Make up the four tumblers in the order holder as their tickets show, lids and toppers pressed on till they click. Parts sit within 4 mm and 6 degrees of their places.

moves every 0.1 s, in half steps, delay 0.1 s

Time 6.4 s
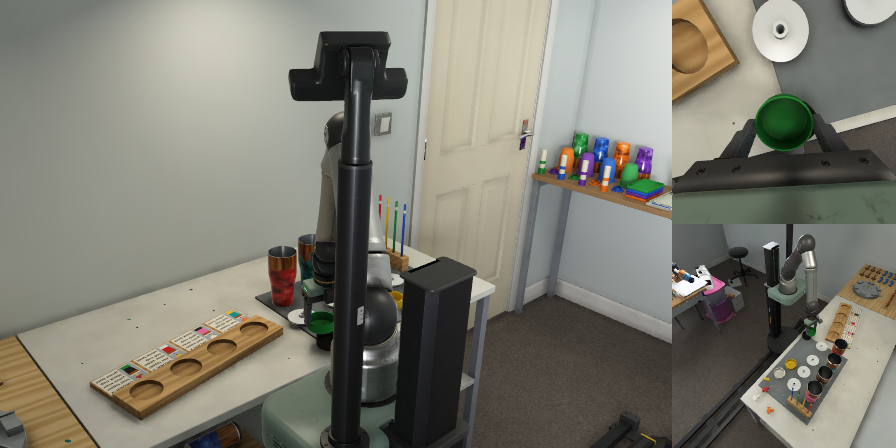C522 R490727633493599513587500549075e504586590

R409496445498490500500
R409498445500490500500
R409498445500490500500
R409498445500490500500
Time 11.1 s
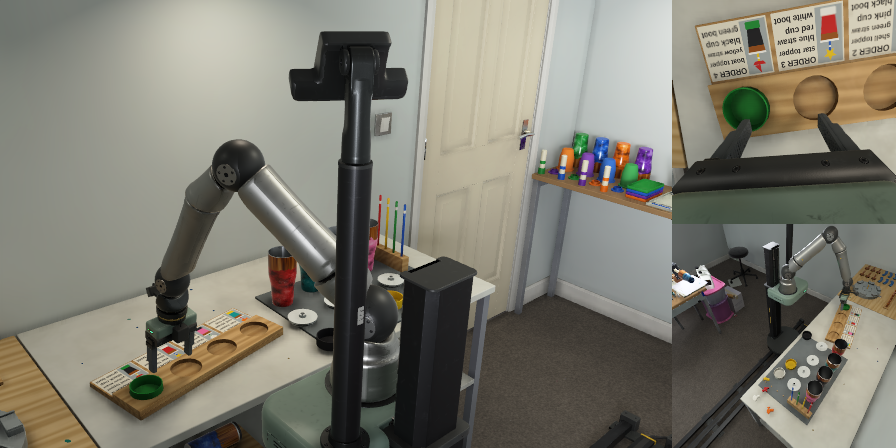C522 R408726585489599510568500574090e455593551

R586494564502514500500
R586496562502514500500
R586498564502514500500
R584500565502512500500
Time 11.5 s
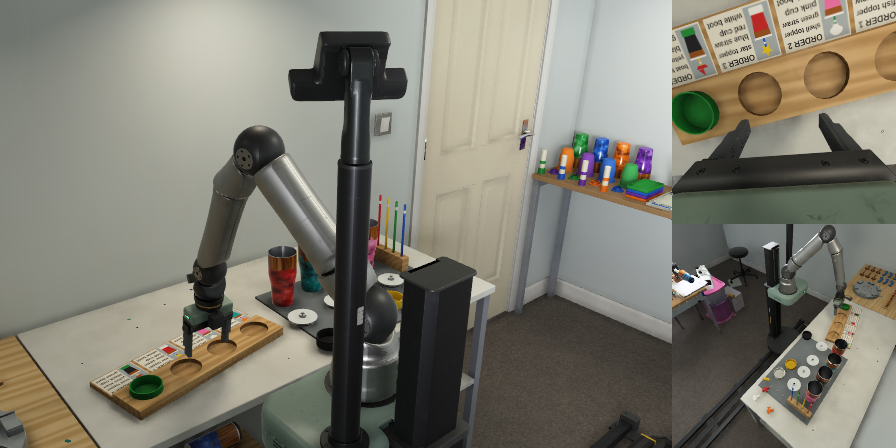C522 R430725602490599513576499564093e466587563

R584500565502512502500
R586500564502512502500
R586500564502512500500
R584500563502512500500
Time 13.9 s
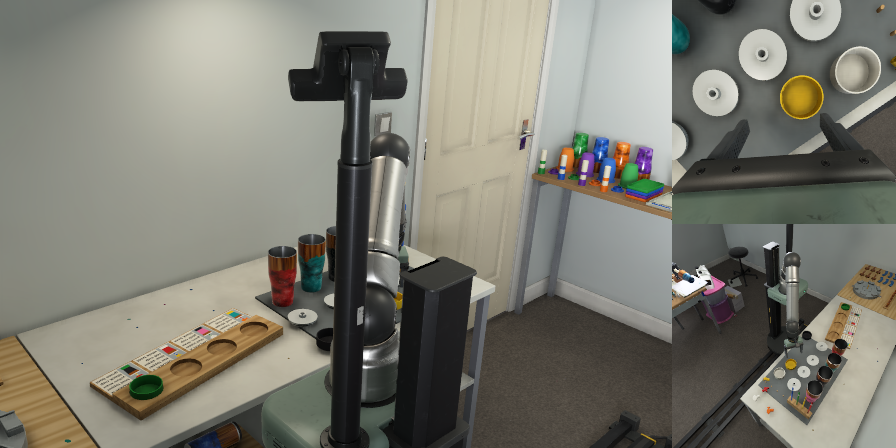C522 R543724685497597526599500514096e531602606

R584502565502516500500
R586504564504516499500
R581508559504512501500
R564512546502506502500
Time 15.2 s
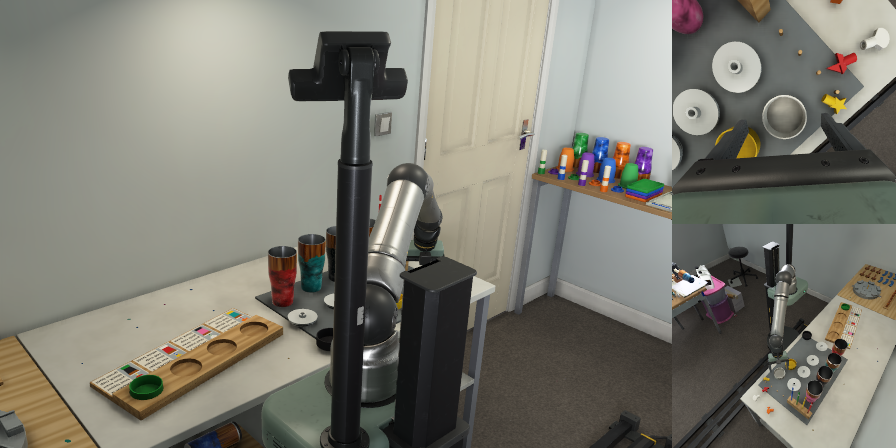C522 R570728704499596528600500501099e545623616

R499544504
R500542502
R500538500
R500528500
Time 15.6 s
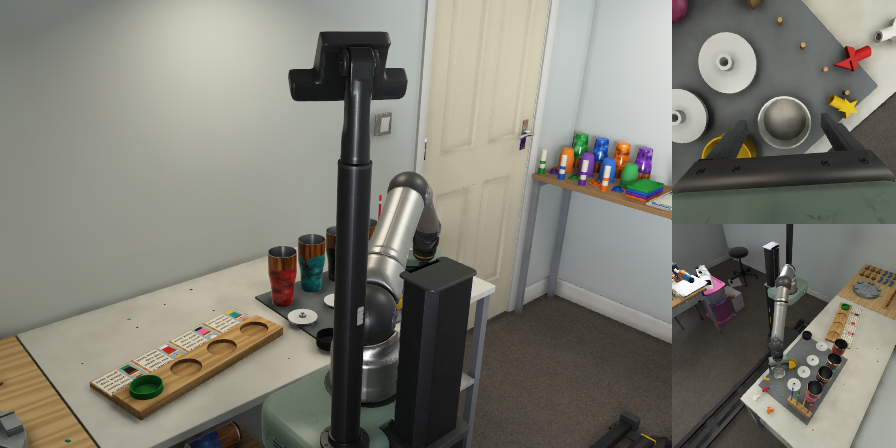C522 R570737705499596528600500501099e546629618

R500516500
hold
hold
R500500500500500500470
hold
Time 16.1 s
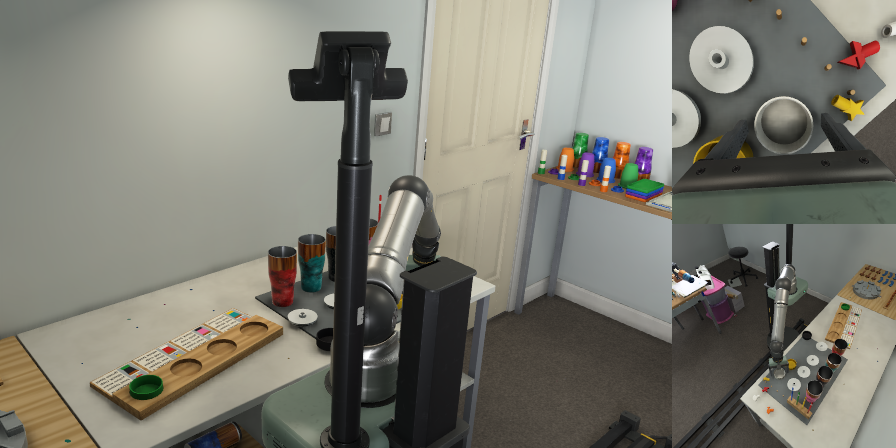C522 R570739705499596528600500501099e546631619

hold
R500500500
hold
hold
R498472498
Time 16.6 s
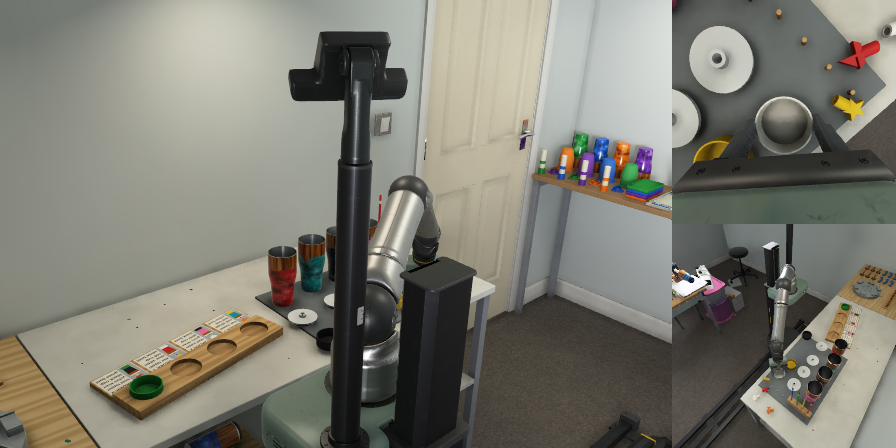C522 R570739705499596528600500501075e546631619

R491444494
R469430478
R446434464
R427446452498494498500
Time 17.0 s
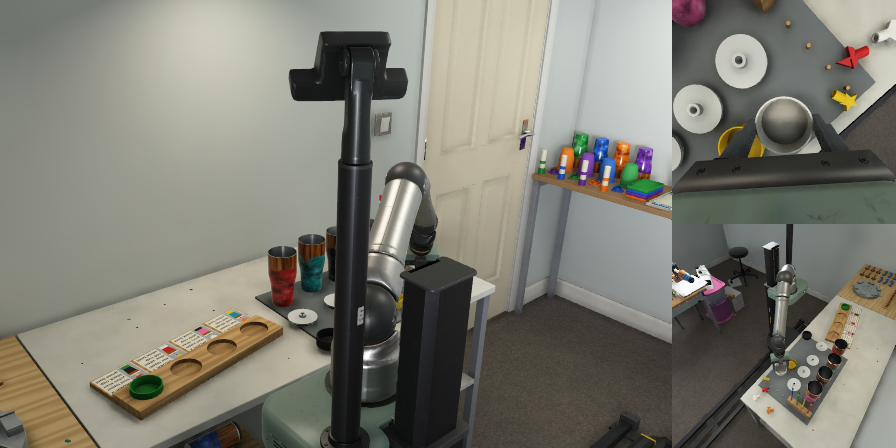C522 R565728702499596528600500501075e543621616

R417466443498490498500
R415482442500490500500
R412488440500490502500
R410494439498490500500
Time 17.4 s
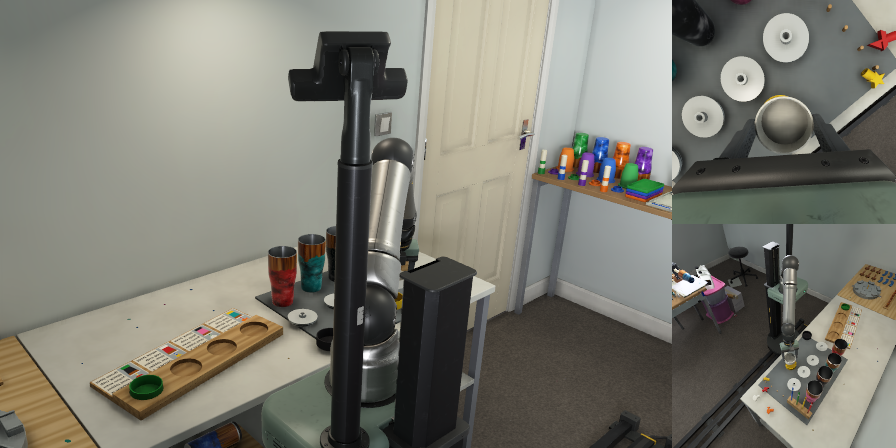C522 R547721689498596528600500508075e534605608

R410498441498490500500
R412500440500490500500
R412500440500492500500
R410498441500492500500
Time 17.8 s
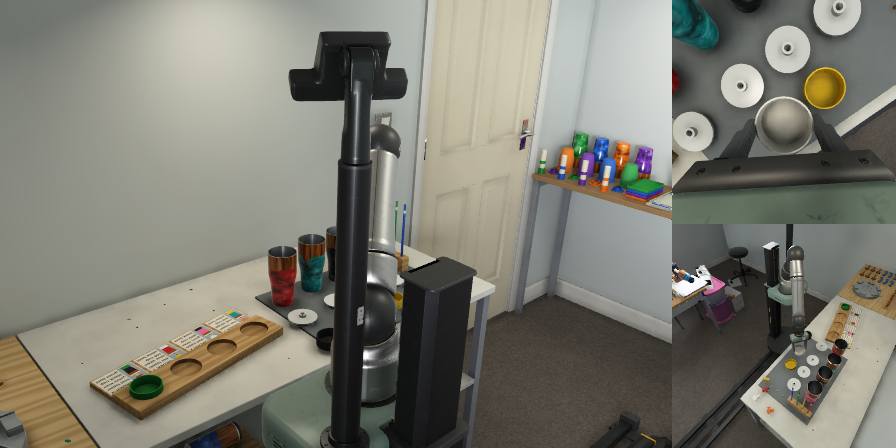C522 R524720674496596528599500516075e523594600

R410498441498492500500
R412500440498492500500
R412500440500490500500
R412500440500490500500
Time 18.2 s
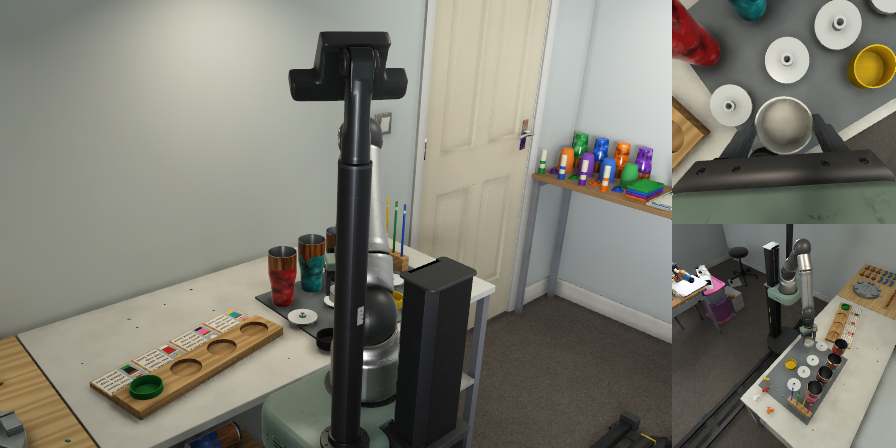C522 R504720661494596527597500523075e512589594

R410500439500492500500
R410498441500492500500
R412498440498492500500
R412498440498492500500
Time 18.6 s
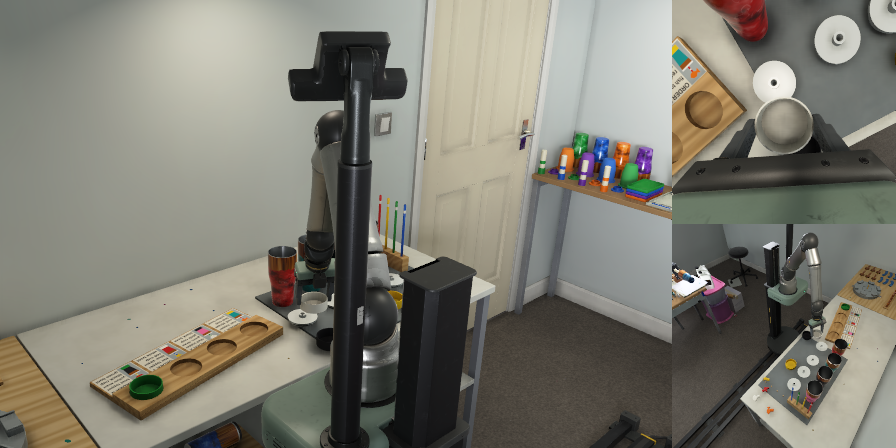C522 R485720648492596527596500529075e499585587

R410500441500492500500
R410500439500490500500
R412500440500490500500
R412500440500492502500
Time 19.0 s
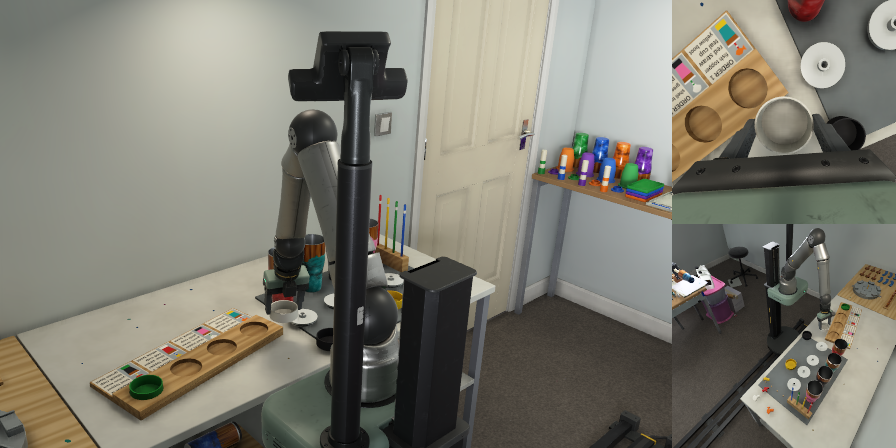C522 R467720636491596526594500535075e489584580

R410498439500492502500
R412498440500492500500
R412500440500492500500
R410500441500490500500
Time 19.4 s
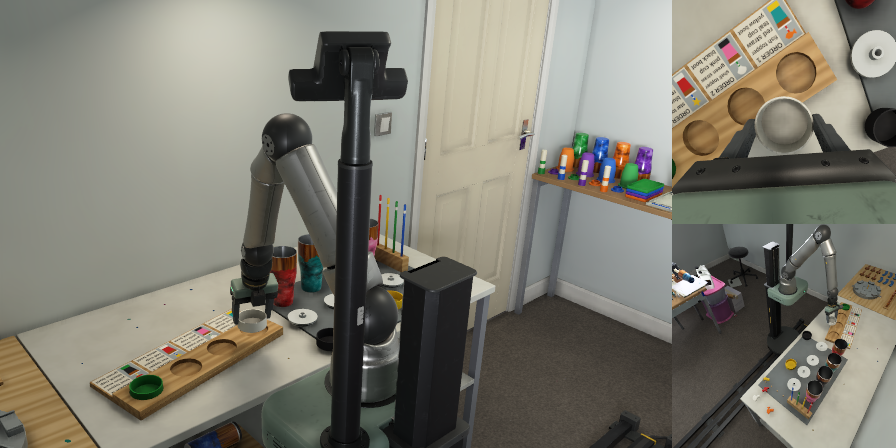C522 R448719622489596526592500540075e477584570

R410500441500490500500
R410504439498490500500
R412510438500490500500
R415516442500490500500
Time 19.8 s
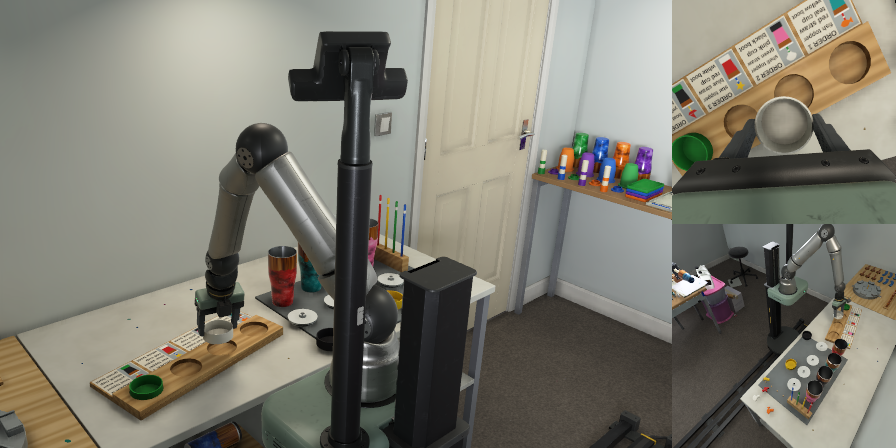C522 R428720609487596524588500547075e466586558

R419524445500492500500
R441532461
R467534478
R488522492
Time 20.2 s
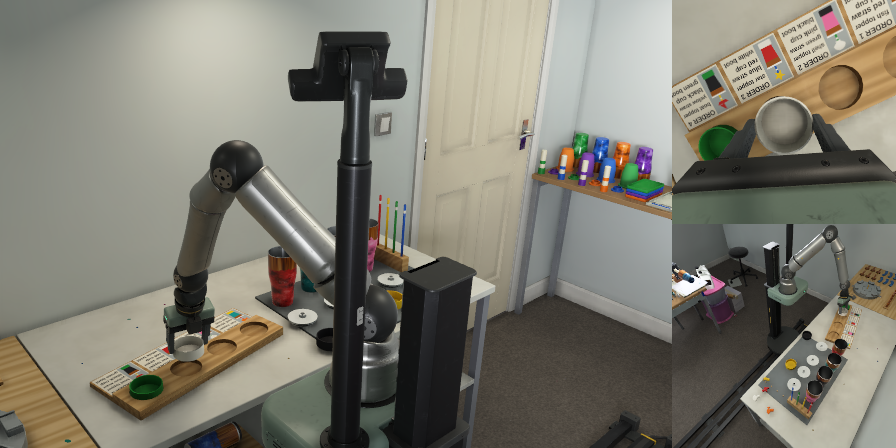C522 R413726599486596524586499551075e455593549

hold
R500500500
hold
R500504500
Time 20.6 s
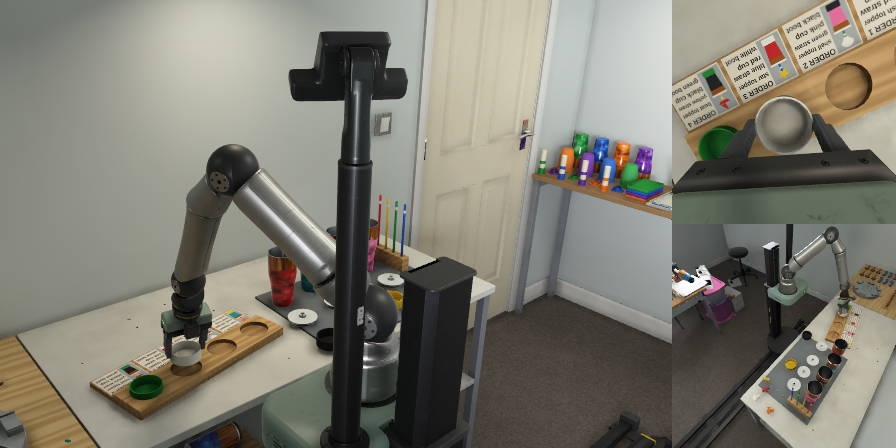C522 R412728598486596524586500551075e453595549

R500518500
R498532500
R498534500
R500526500
